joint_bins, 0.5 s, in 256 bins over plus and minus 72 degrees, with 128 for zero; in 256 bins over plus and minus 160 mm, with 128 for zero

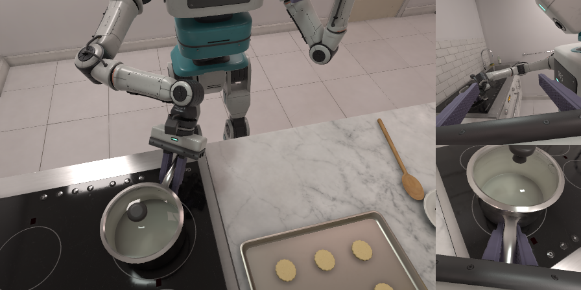R joints 72 31 -71 85 -145 92 82, 657 -256 61, 53 -35 -78, -57 -82 -2, 21. L joints 32 27 31 142 -63 90 0, 280 130 363, 22 -97 -7, -98 -22 -3, 128. Torso joints 378. Camera 982 -211 699, -57 14 -81, 23 97 1

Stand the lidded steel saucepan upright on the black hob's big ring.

126 127 127 126 126 126 129 0 128 128 128 128 128 128 128 255 128
